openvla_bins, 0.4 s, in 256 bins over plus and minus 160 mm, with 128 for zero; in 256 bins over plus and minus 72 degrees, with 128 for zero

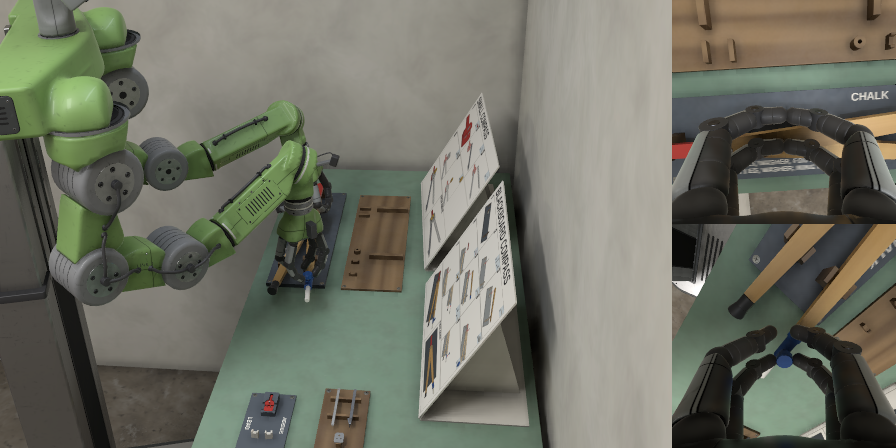R -70 98 1758, 4 87 50, 81 -32 49, 13, tips 18 -14 146, 18 15 147, -18 17 147, -18 -17 147. L -34 -30 2013, 33 85 42, -21 50 -84, 0, tips 18 8 130, 18 -5 130, -18 -6 129, -18 7 129. Base. Camera 1035, -4 -86 -51

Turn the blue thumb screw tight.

128 128 128 128 128 128 0 128 136 124 128 116 122 128 114 122 128 139 123 128 128 128 128 128 128 0 128 128 128 128 128 128 128 128 128 128 128 128 128 128 128
